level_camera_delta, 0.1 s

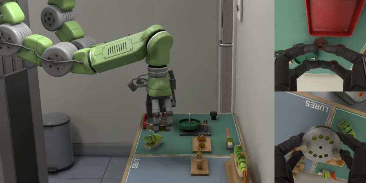R 49 462 1293, 0 100 0, -19 0 98, 58, tips 19 -37 146, 18 37 146, -18 39 146, -18 -37 146. L 99 505 1576, 25 97 -3, 12 0 99, 9, tips 19 12 130, 18 -13 130, -18 -5 130, -18 6 129. Base. Camera 1359, -1 27 96, 100 4 0

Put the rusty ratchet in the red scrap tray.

R500500500500500500485t499512498i501482496m501480495r501517496 L464514523500500501491t500494497i500509495m500508496r500492496 B500500500
